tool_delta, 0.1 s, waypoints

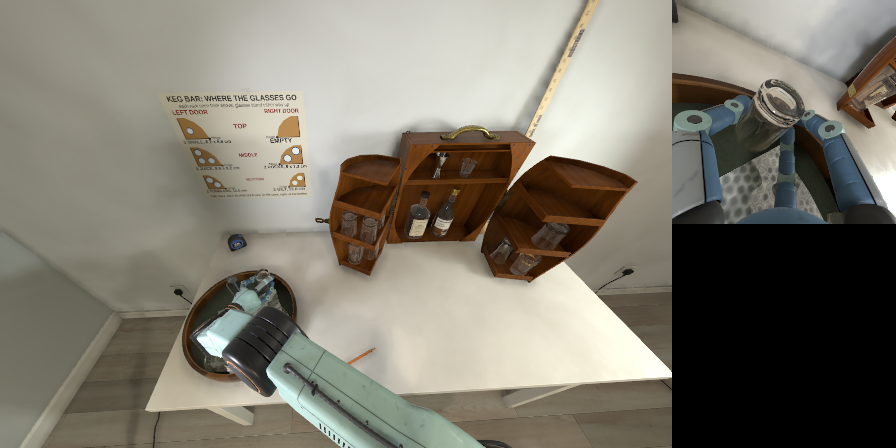R -253 722 465, 36 31 88, 93 -4 -36, 38, tips 0 -49 147, 12 11 150, -11 11 150. Base. Head -3 43. Camera 784, 0 68 73, 100 0 0

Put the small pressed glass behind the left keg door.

R544513487500500500486t500522496i493488496m505488496 B500500500 E499501
